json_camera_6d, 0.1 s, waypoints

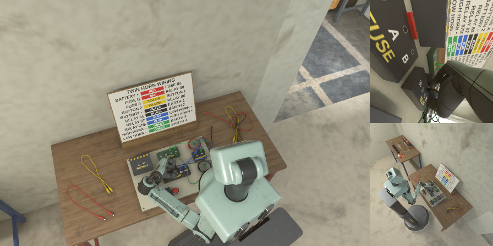R -48 258 1657, 76 20 62, -22 -81 54, 0, tips 20 45 128, 24 68 132, 8 54 76, -13 51 67. Base. Camera 1574, 3 -56 -83
{"arm": {"position": [-0.048, 0.258, 1.657], "rotation": [-0.608, 0.550, 0.572, -0.223, -0.810, 0.542], "gripper": 0.000, "thumb": [0.020, 0.045, 0.128], "index": [0.024, 0.068, 0.132], "middle": [0.008, 0.054, 0.076], "ring": [-0.013, 0.051, 0.067]}, "base": [0.000, 0.000, 0.000]}

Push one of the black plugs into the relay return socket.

{"arm": {"position": [-0.048, 0.258, 1.655], "rotation": [-0.603, 0.558, 0.570, -0.224, -0.805, 0.550], "gripper": 0.000, "thumb": [0.026, 0.067, 0.115], "index": [0.030, 0.045, 0.115], "middle": [0.008, 0.054, 0.076], "ring": [-0.013, 0.051, 0.068]}, "base": [-0.001, 0.000, 0.000]}
